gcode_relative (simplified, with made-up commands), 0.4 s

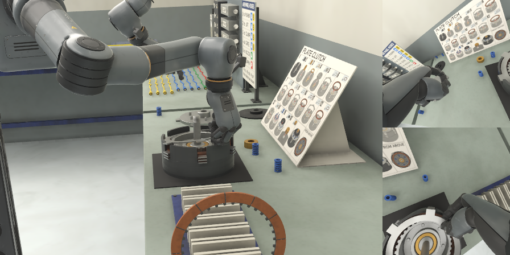R 476 -286 112, -17 62 -77, 24 -73 -64, 0, tips 17 41 122, 24 55 126, 6 54 125, -14 42 56. L 423 44 204, 0 0 -100, -97 -23 0, 0, tips 35 -78 95, 30 -110 121, 6 -40 65, -13 -38 59. Base. Camera 65 -1381 493, 29 91 -29, 95 -31 -4

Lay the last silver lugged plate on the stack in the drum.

T1 G91 G1 X-0.5 Y-1.6 Z-0.8 A-0.6 B0.3 C-0.1 S0.0
T1 M100 (thumb) -2.2 -8.6 7.8
T1 M100 (index) 0.2 5.7 4.4
T1 M100 (middle) 0.0 3.8 3.5
